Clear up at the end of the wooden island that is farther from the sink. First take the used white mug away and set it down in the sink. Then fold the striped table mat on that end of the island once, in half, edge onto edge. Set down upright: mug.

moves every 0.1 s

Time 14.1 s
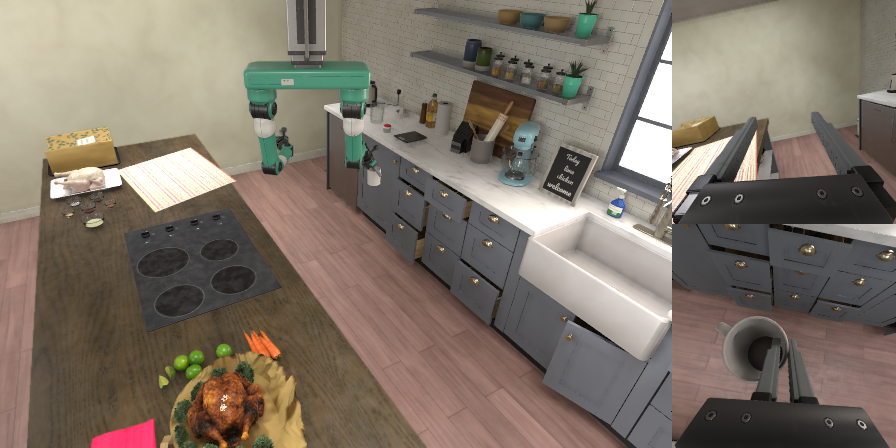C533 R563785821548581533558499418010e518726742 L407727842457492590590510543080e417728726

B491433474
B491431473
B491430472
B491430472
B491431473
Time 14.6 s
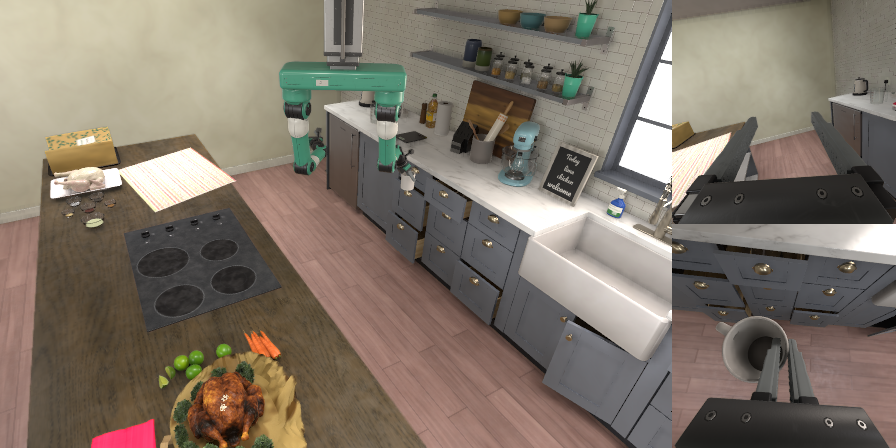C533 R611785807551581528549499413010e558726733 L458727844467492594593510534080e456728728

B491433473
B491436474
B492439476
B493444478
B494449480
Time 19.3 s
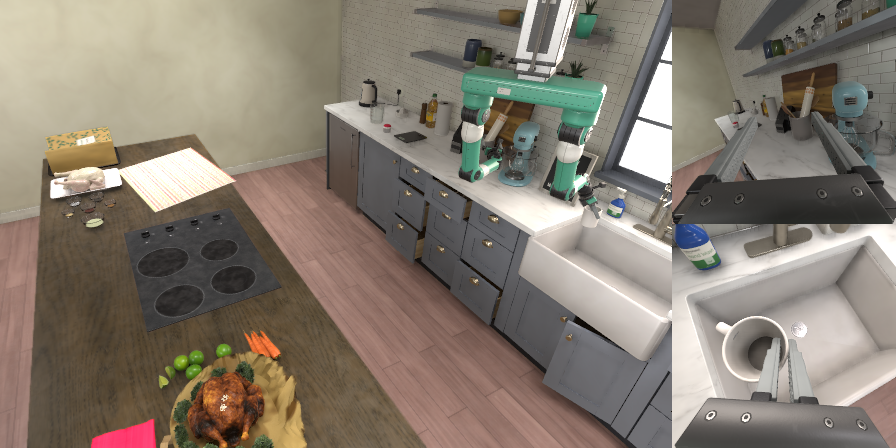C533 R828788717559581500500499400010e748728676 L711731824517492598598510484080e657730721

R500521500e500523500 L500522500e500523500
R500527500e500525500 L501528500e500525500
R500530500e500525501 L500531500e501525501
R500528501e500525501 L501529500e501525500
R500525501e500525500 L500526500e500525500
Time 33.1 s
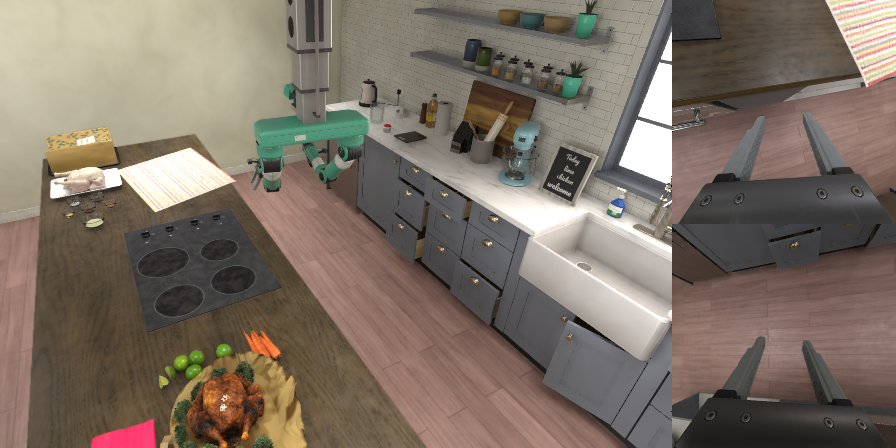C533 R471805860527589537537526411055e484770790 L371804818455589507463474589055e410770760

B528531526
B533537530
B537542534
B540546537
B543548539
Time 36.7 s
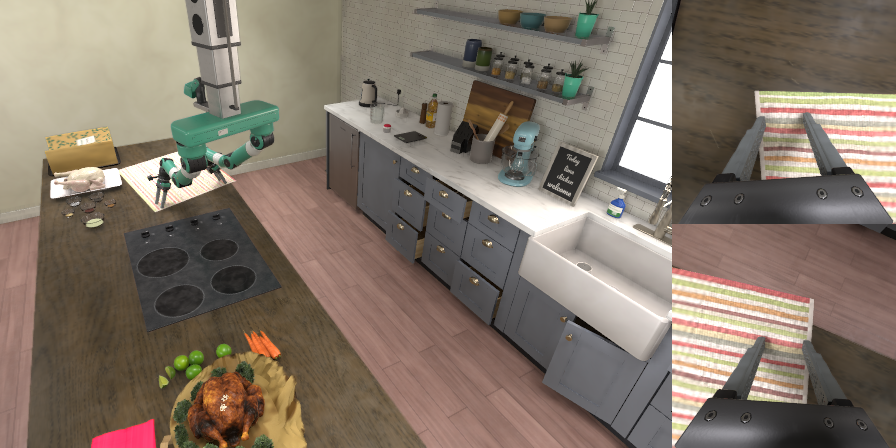C533 R313821862527592529574500432055e347761812 L240821782474592471426500568055e293761754

hold
hold
R501504499499500500490 L501504499500500500490
R502504498499500500490 L502504498500500500490
R502504498499500501490 L502504498500500500490
R504504497500500500490 L503504496500500500490
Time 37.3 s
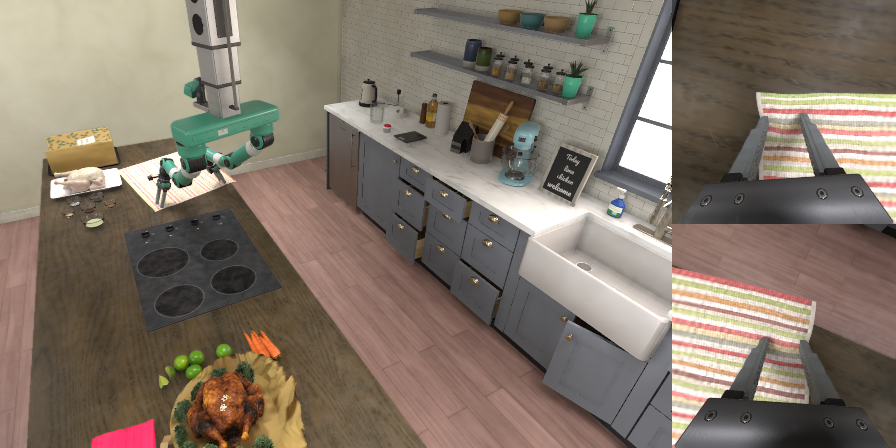C533 R313821862526592529574500432038e347761812 L240821782473592471426500568045e294762754

R504504496 L504504496
R504504496500500500490 L504504496500500500490
R505504496499500500490 L504504496500500500490
R504504497499500500496 L503504496500500499490
R505504497 L503504496
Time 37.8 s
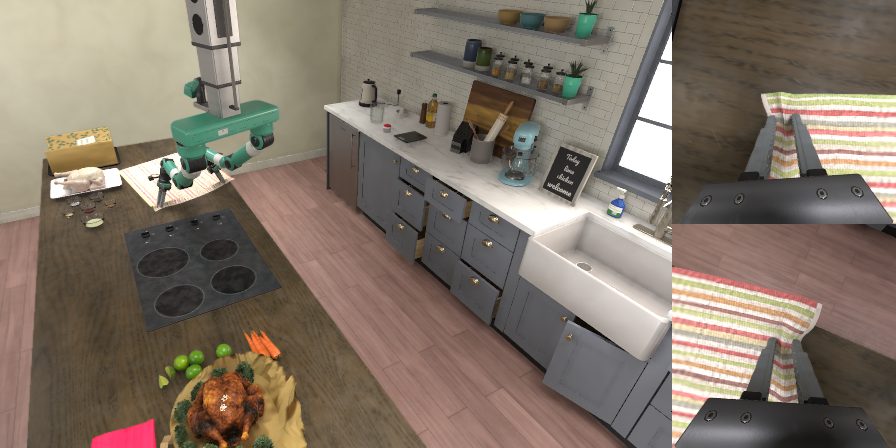C533 R314821861526592529574500432023e348763811 L241821781473592472426499568023e295763753

R504504497500500499492 L503504496500500499492
R505504496 L504504496
R505504496500500500495 L504504496499500500495
R505504496499500500500 L504504495
R505504496499500500496 L504504495499500500496
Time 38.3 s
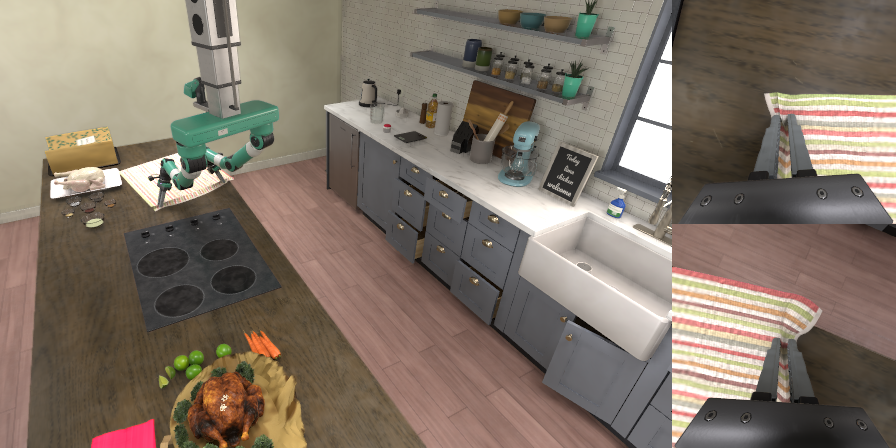C533 R314821861526592529574501432005e349764811 L241821781473592471426499568005e295764752

R505504496 L505504495
R505504496499500499495
R505504496 L504504495
R505504496 L504504495
R505504496
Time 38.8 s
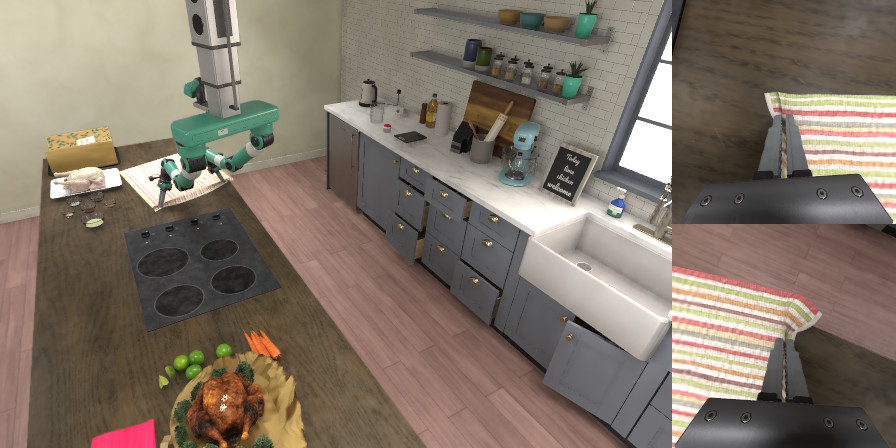C533 R315821860526592529574501432003e349765810 L242821780473592472426499568005e296765751

L504504496
hold
hold
R504500498502500502500 L503500497502500501500
R503495498504500505500 L502495497505500504500
R502488499508500509500 L501488498508500508495
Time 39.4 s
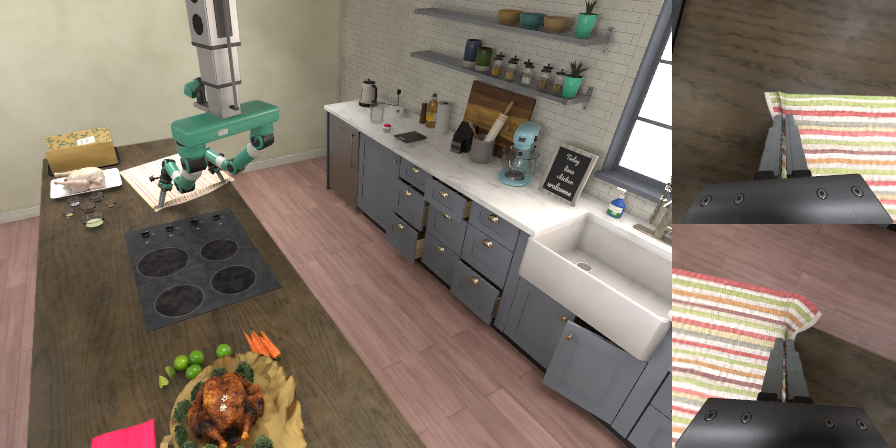C533 R316820860522592532574505433003e351767809 L243820779470592475426495568004e297768750

R500481501511500511500 L499481500511500512500
R499476501514500513500 L499477501513500514500
R500475501515500514500 L499475500514500515500
R499474501515500515500 L499474501514500516500
R499474501515500515500 L499473501514500516500
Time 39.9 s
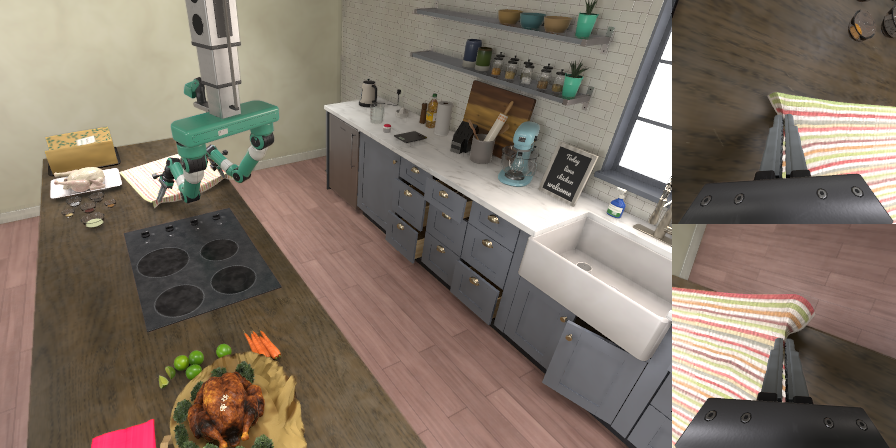C533 R315809860503586550569535437003e360777802 L242809780450586493431465564003e305777741

R499473501515500515500 L499473501514500516500
R500473501515500515500 L499473500514499515500
R500473501514500515500 L499473501515499515500
R500473501514500515500 L499473501515500515500
R500473501514500515500 L499473500514500515500
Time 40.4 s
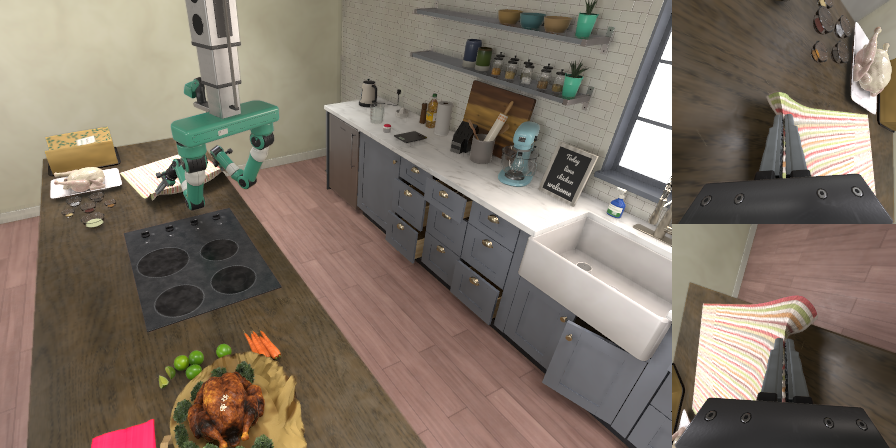C533 R315797860484572568558562447003e369783795 L242797780431572511442437552003e312783734

R500475501514501514500 L499475500513500514500
R500480500511500511500 L499479500510500512500
R499485500508500508500 L500485500508500509500
L500492500
R500496501
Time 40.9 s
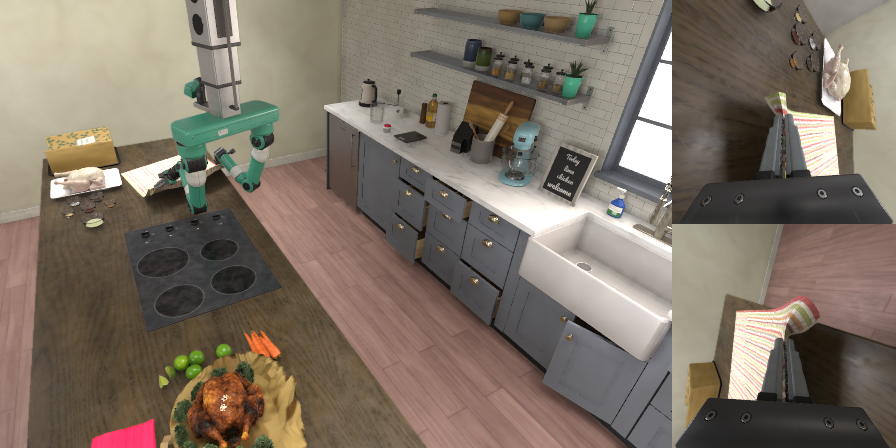C533 R315790860475560576548576456003e374786791 L242790780422560519452424544003e317786728

R500499501501500501500
hold
L500500500
hold
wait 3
B499500500
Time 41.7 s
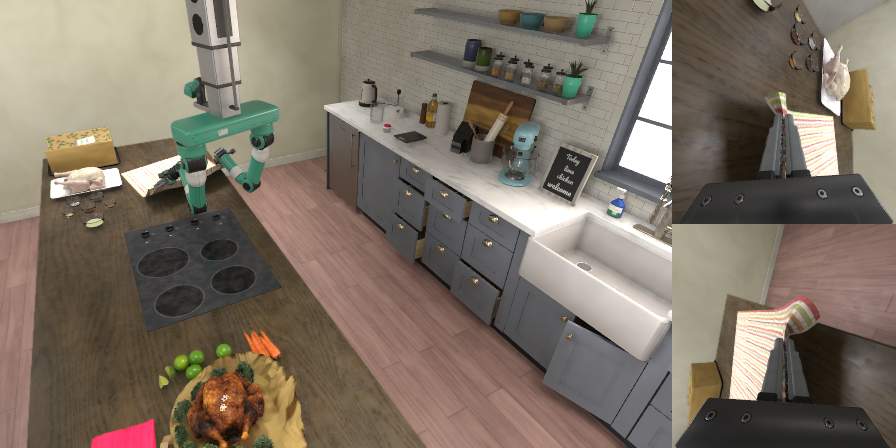C533 R315789861474559576548577457003e375786791 L242789781422559519452424544003e317786728

B492501500
B480504500
B466507500
B455510500
B446512500
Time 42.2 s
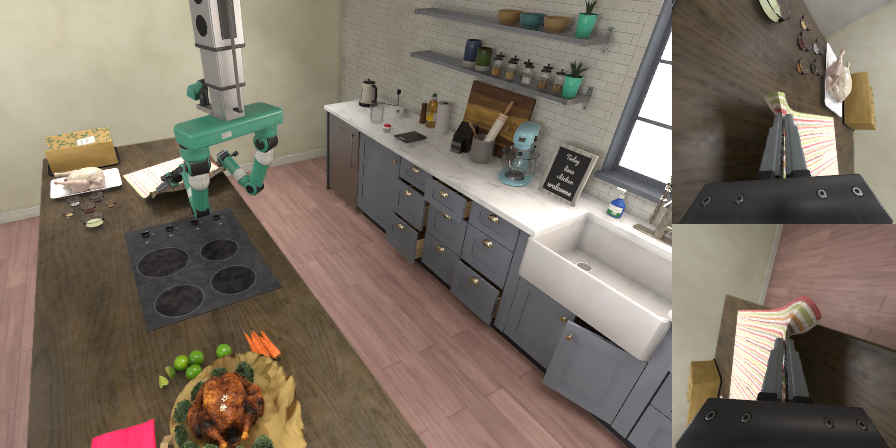C533 R321789852474559576548576457003e383786781 L248789772422560519452424544003e325786717

B442513500
B442512500
B445511500
B452510500
B463509500
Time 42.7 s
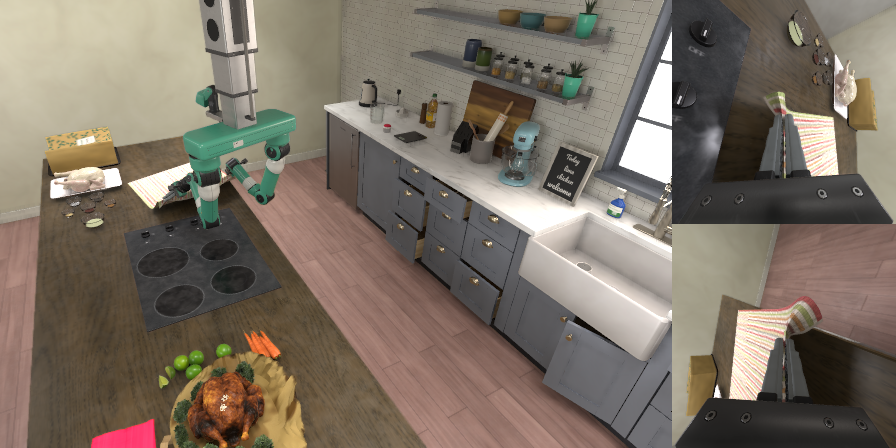C533 R341790825474559576548576457003e401786756 L268790744422560519452424544003e343786692

R499499501 B476506500
B490502500
B503499500
B514498500
B524498500
